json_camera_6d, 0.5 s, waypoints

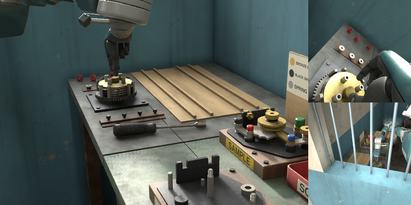R -118 -98 1271, 2 92 39, -30 -37 88, 15, tips 15 26 124, 15 68 125, 6 43 71, -10 40 65, -22 39 59. Base. Camera 411, -3 -94 -33
{"arm": {"position": [-0.118, -0.098, 1.271], "rotation": [-0.953, 0.138, -0.271, -0.304, -0.365, 0.880], "gripper": 0.015, "thumb": [0.015, 0.026, 0.124], "index": [0.015, 0.068, 0.125], "middle": [0.006, 0.043, 0.071], "ring": [-0.010, 0.040, 0.065], "little": [-0.022, 0.039, 0.059]}, "base": [0.000, 0.000, 0.000]}

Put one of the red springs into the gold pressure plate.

{"arm": {"position": [-0.143, -0.148, 1.460], "rotation": [-0.954, 0.130, -0.269, -0.299, -0.371, 0.879], "gripper": 0.015, "thumb": [0.015, 0.026, 0.124], "index": [0.015, 0.068, 0.125], "middle": [0.006, 0.043, 0.074], "ring": [-0.010, 0.040, 0.066], "little": [-0.021, 0.040, 0.058]}, "base": [0.000, 0.000, 0.000]}
